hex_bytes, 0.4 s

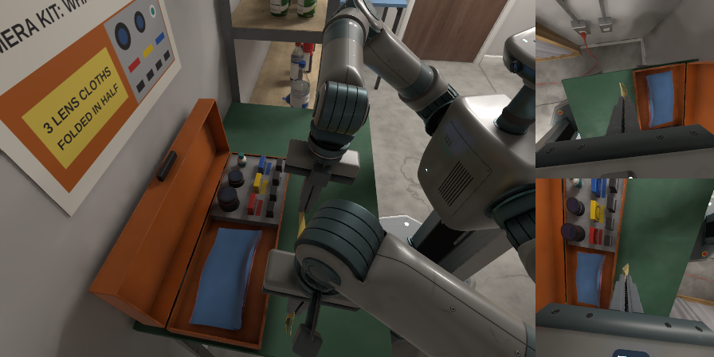R 74 513 354, -12 99 -1, 98 12 -16, 3. L 39 513 144, -11 99 5, -98 -11 17, 3. Base. Camera 1503, -1 76 65, 100 2 0

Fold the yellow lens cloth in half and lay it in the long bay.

8045048459347FA7F9F98802AF58466C880180BF99800800800
